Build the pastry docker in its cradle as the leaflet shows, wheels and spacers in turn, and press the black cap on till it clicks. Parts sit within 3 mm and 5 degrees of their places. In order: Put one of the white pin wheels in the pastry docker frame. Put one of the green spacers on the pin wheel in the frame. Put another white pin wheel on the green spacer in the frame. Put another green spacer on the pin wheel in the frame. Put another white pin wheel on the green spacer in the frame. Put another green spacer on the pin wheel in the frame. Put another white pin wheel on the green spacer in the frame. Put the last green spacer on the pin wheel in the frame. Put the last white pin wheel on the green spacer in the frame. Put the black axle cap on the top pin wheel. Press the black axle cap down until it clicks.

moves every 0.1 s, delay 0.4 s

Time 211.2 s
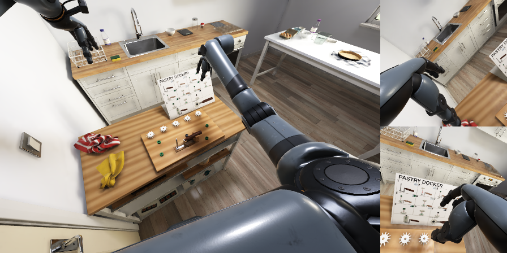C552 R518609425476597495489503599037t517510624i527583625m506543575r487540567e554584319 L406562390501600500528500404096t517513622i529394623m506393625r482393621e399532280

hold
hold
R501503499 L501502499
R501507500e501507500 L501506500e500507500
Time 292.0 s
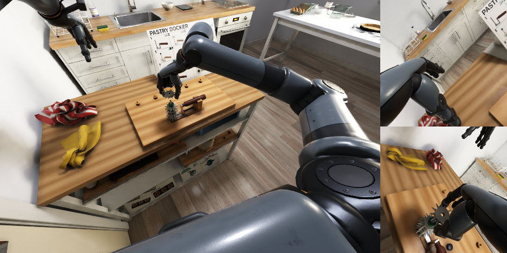C552 R482590359500599489411505545020t517521624i526571625m506544567r487541560e583563317 L406562390500600500528500404096t517513622i529394623m506393625r482393621e400530281

R499505501
hold
hold
hold
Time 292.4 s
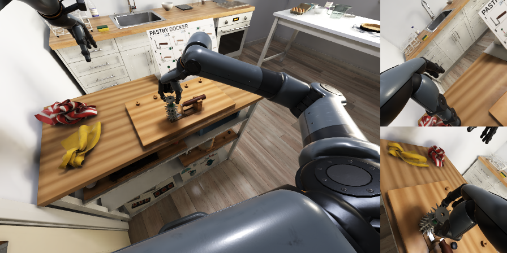C552 R482595359500599489411505545020t517521624i526571625m506544567r487541560e583565316 L406562390500600500528500404096t517513622i529394623m506393625r482393621e400530281

R501505499t500503500i500497500m500500502r500500501
R501510498t500497500i500504500m500500504r500499503
R501508498t500490500i501510500m500500506r500499505
R499503499t500489500i501512500m500500506r500499505
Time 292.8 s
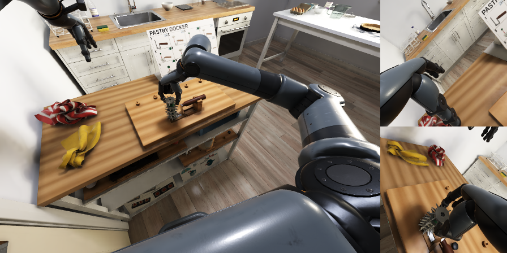C552 R482596359500599489411505545020t517521624i526571625m506544567r487541560e583566316 L406562390500600500528500404096t517513622i529394623m506393625r482393621e400530281

R498500500t500490500i501511500r500500504
Ri500505500
Rt500498500i500501500
hold
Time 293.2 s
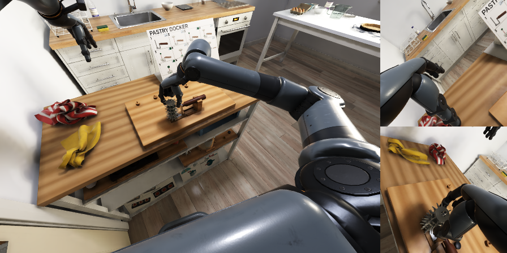C552 R482599358500599489411505545028t517515624i526577625m506543572r487540564e584567316 L406562390500600500528500404096t517513622i529394623m506393625r482393621e400530281

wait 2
R500490500
R500481501t500501500i500498500
R503475506500497500500t500507500i499492500
R507477513499493500500t500510500i499488500
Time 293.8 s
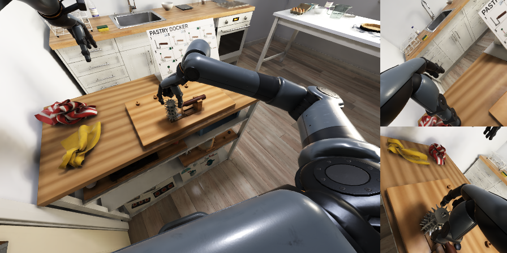C552 R482599358500599489411505545039t517508624i527584625m506544575r487540567e583567316 L406562390500600500528500404096t517513622i529394623m506393625r482393621e400530281

R512488522498488501500t500510500i499489500
R515501529498484502500t500508500i499495500
R518508533498483502500t500498500i500497500
R518510533498482502500t500503499i499492499m500500498r500500498
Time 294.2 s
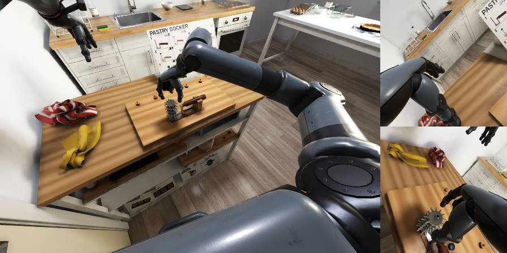C552 R483591360500599489409505542034t517511624i527580625m506544575r487540567e583565317 L406562390500600500528500404096t517513622i529394623m506393625r482393621e400530281

R516512531498482502500t500502500i500499500m500501500r500500499
R514515528498482502500i500498499m500501500
R513522523498486501500t500502500i500503500m500500501r500500501
R511530519499491500500
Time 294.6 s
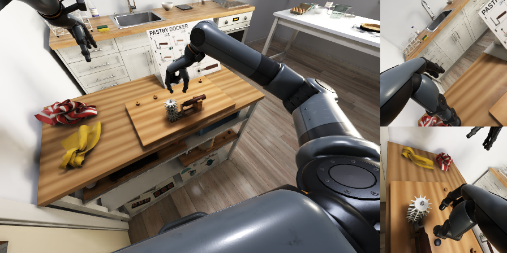C552 R490592372501599486402504520023t517518624i526571625m506544575r487540567e579564319 L406562390500600500528500404096t517513622i529394623m506393625r482393621e400530280

R507530512500495500500
R503524505
R501513501
R500504499
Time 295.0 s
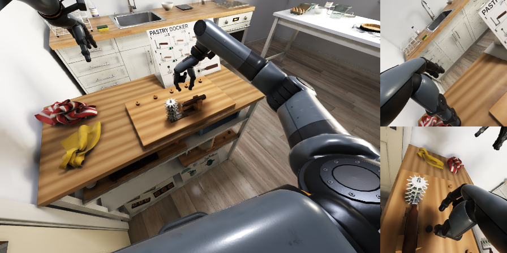C552 R496600383502598482400501496019t517521624i526569624m506544575r487540566e569564323 L406562390500600500528500404096t517513622i529394623m506393625r482393621e400530280

hold
hold
R499507498
R497514495
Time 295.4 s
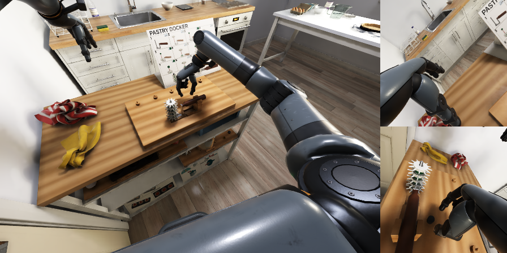C552 R497608385502598482400501493018t517522624i526570625m506544575r487540567e565567323 L406562390500600500528500404096t517513622i529394623m506393625r482393621e400530280

R496519493e504506497
R497521494
R498518496
R499513498t500503500i500498500
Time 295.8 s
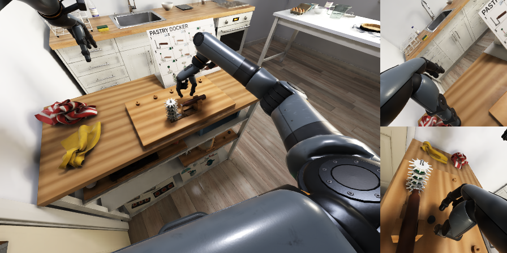C552 R497610385502598483400501494018t517522624i526570625m506544575r487540567e566568323 L406562390500600500528500404096t517513622i529394623m506393625r482393621e400530281

R500507499t500505500i500496500
R500504500
Rt500504500i500496500
Rt500504500i500496500
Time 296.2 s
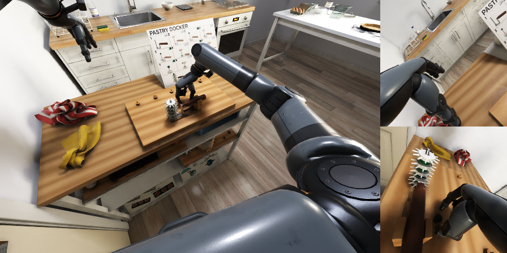C552 R495618383502598482400501494018t517522624i526570625m506544575r487540567e566571322 L406562390500600500528500404096t517513622i529394623m506393625r482393621e400530281

Rt500504500i500496500
Rt500504500i500496500
Rt500505500i500496500
Rt500505500i500496500
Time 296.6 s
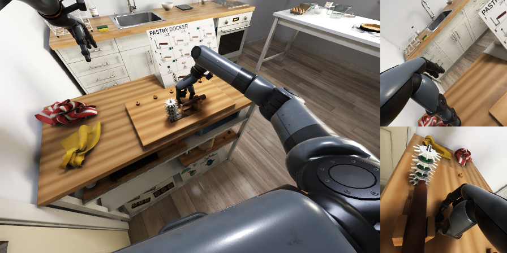C552 R495620383502598483400501494012t517526624i525566625m506544575r487540567e566572322 L406561390500600500528500404096t517513622i529394623m506393625r482393621e400530281

R500499500t500503499i500498499
R500491500t501507498i500494498m500500498r500500498
R500480500t501509497i499492497m500500497r500500497
R499466498t501505498i500495498
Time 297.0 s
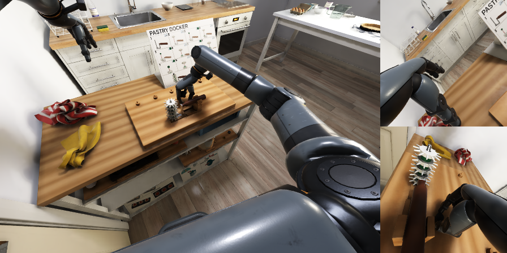C552 R495619383502598483400501494007t517529624i525562625m506544575r487540567e566572322 L406562390500600500528500404096t517513622i529394623m506393625r482393621e400530281

R497457494500501500500t501503499i500496499m500500497r500500497
R494457490500504500500m500500497r500500497
R491462486499508500500m500500497
R489470483499513500500t501504499m500500497r500501498e518491496
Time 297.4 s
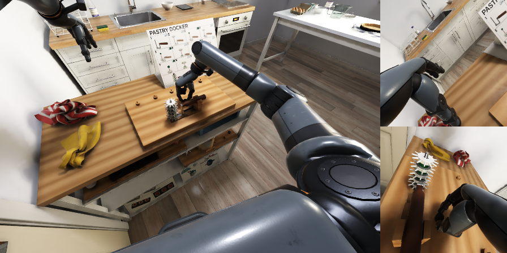C552 R495614382502598483400501494005t516531623i525562625m506544573r487540564e567571322 L406562390500600500528500404096t517513622i529394623m506393625r482393621e400530280

R487476481500516500500t501505499i500494498m500500497r500501498e520491495
R485479478500518500500t501507499i499493498m500500497r500501498
R484481476499518500500t501508498i499492497m500500497r500501497
R484482475499517500500t501509498
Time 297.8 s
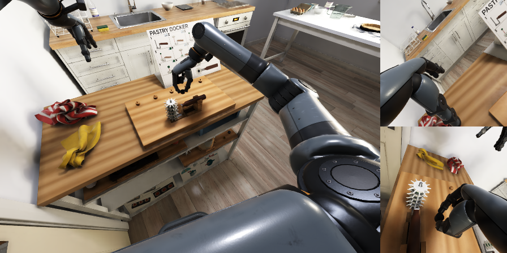C552 R492596378501598483400501502006t517530623i525562625m506544569r487540561e571566322 L406562390500600500528500404096t517513622i529394623m506393625r482393621e400530281

R485483476500516501500t502510498i499491497m500501498r500501498
R488487481500513501500m500501498
R492492488499509500500
R496496494r500500499
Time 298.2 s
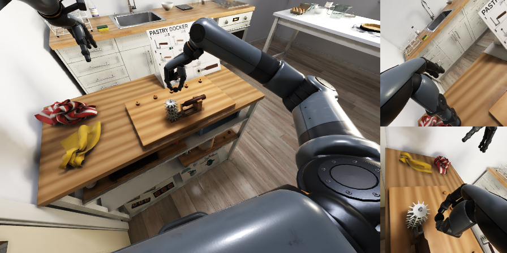C552 R485588369497598483404502528005t516530623i525561624m506544566r487542558e578562320 L406561390500600500528500404096t517513622i529394623m506393625r482393621e400530281

R498498498500501500500t502507498i499492498
Rt502504499i499495499
R500500500t502503499i499496499m500500502r500500501
R501501499m500499503r500499502
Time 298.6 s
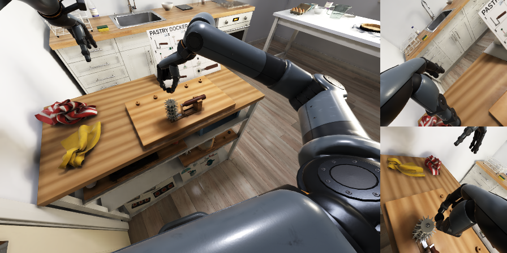C552 R481583362493598484410501544005t516531624i525561624m506545564r486543557e581560319 L406561390500600500528500404096t517513622i529394623m506393625r482393621e400530281

R503507495r500499503
R504514492
R504518493
R503517495
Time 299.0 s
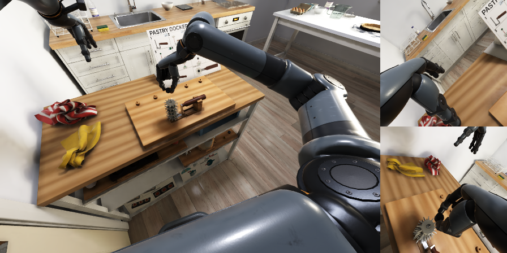C552 R480583362493598484410501544006t517530624i525561625m506545564r486543557e581560319 L406562390500600500528500404096t517513622i529394623m506393625r482393621e400530281

R500514498
R498510501
R498508502
R499505501t501503499i500497499m500500501
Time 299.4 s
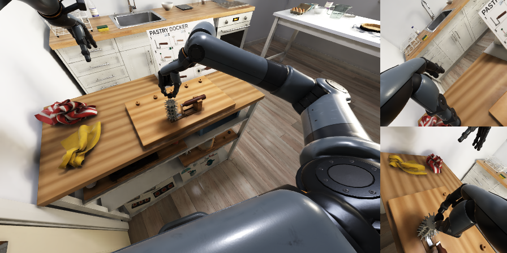C552 R482588359493598484410501544006t517530624i525561625m506544566r487542559e584562317 L406561390500600500528500404096t517513622i529394623m506393625r482393621e400530281

R501503499t500501500i500499500
Rt500499500i500501500m500500499
R501501499t500499500i500502500m500500499
Rt500498500i500502500
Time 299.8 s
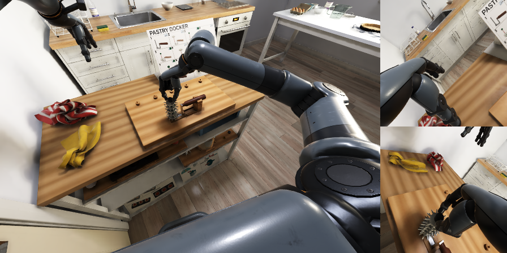C552 R481593359493598484410501544006t517530624i525561625m506544566r487542559e584564316 L406562390500600500528500404096t517513622i529394623m506393625r482393621e400530281

Rt500497500i500503500
Rt500496500i500505500m500500502r500500501
Rm500500505r500499504
Rm500500506r500499505
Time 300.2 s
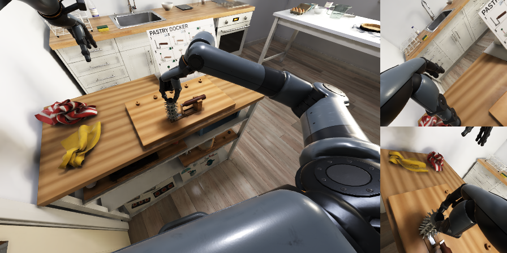C552 R482593359493598484410501544008t517528624i525563625m506544566r487542559e584565316 L406561390500600500528500404096t517513622i529394623m506393625r482393621e400530281

R500498499m500500506r500499505
R500491500
R502485500r500500502
R510487497m500500501
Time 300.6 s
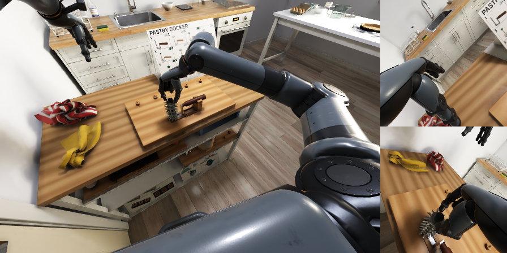C552 R482593359493598484410501544014t517525624i525568625m506544569r487541562e585565316 L406562390500600500528500404096t517513622i529394623m506393625r482393621e400530281

R516493495m500500501r500500501
R514501496
R507506498
R502507500
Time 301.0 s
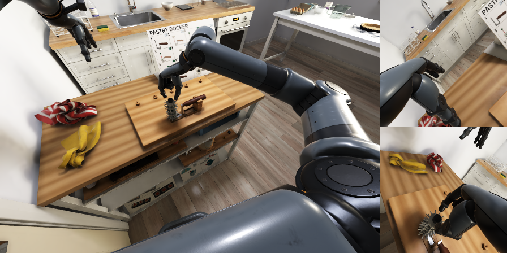C552 R482589359493598484410501544015t517524624i525568625m506544574r487540566e585563316 L406562390500600500528500404096t517513622i529394623m506393625r482393621e400530280

R499506500
R499507500
R500508500
R500509500i500502501
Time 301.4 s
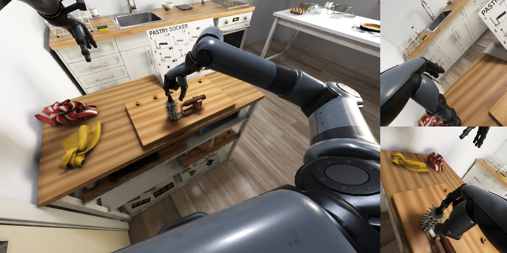C552 R487590357493598484410501544015t517524624i525568625m506544575r487540566e589563314 L406561390500600500528500404096t517513622i529394623m506393625r482393621e400530281

R500510500i500503501
hold
R500510499i500504501
Ri500505501
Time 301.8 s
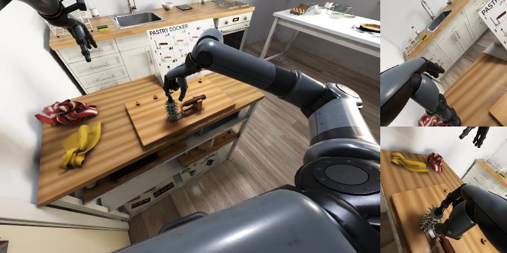C552 R487590358492599485410500544014t517524624i525566624m506544575r487540566e589563314 L406561391500600500528500404096t517513622i529394623m506393625r482393621e400530281

hold
R501509499i500506502
R501503499i500507502
R500497499
R494494501
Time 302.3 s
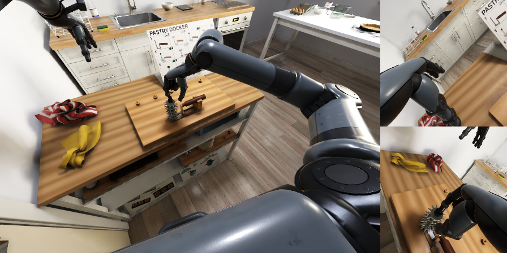C552 R486591358492599485410499544014t517524624i525566624m506544575r487540566e589564314 L406561391500600500528500404096t517513622i529394623m506393625r482393621e400531281

R489493503i500501500
R488499503i500497499
R489507502i500496499
R494511501
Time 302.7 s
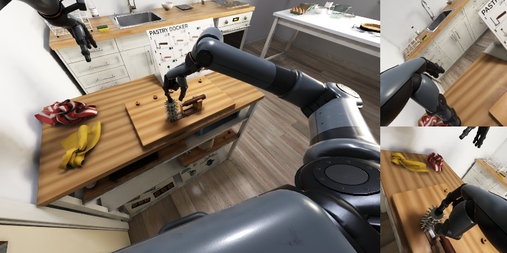C552 R486590357493598484410501544017t517524624i526571626m506544575r487540566e589563313 L406561390500600500528500404096t517513622i529394623m506393625r482393621e400530280

R498511500t500503500i500497500
R500508500t500505500i499495500
R501504500
Rt500504500i499495500
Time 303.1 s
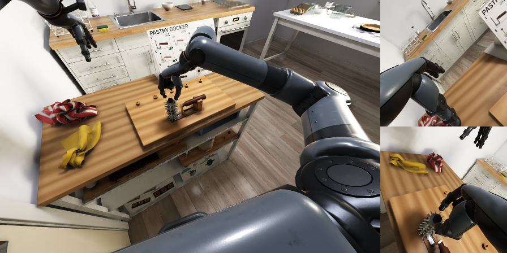C552 R482590359494598484410501544016t517524624i526569625m506544575r487540566e585564316 L406561390500600500528500404096t517513622i529394623m506393625r482393621e400530281

Rt500504500i499495500
R500500500t500504500i499495500
Rt500501499i500498499
Rt501506498i500494497m500500499r500500499
